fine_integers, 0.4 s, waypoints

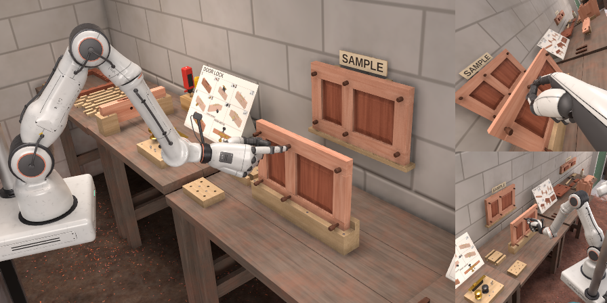R 740 93 269, 72 63 -29, 63 -77 -11, 0, tips 46 111 134, 40 157 172, 8 57 91, -14 54 83, -31 53 77. Base. Camera 367 -1381 1044, 16 87 -46, 97 -23 -10
74047,9307,26867,-20962,-6531,-14950,0,4644,11105,13406,3994,15726,17211,806,5694,9087,-1381,5360,8328,-3135,5311,7686,0,0,0

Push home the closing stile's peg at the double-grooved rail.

73703,9592,26867,-20622,-7015,-14698,0,4747,11044,13486,4187,15348,17364,798,5663,9101,-1387,5314,8355,-3127,5335,7798,-22,34,4
